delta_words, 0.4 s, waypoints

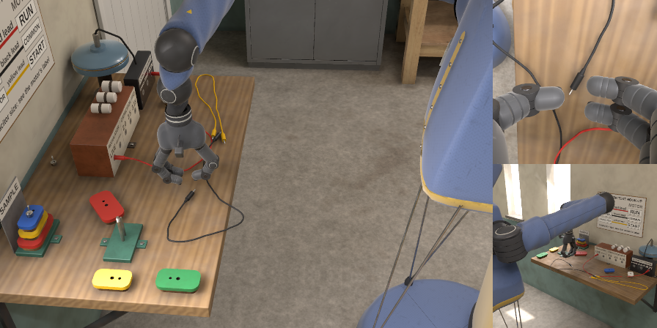R -183 981 1127, 1 100 0, -100 1 4, 21, tips 0 -22 159, 15 21 160, -15 22 160. Base. Camera 1057, -3 64 77, 100 4 0

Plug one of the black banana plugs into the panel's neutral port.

R left 9 down 76 away 3 cw 3 close 1t500500500i500500500m500501499 B500500500
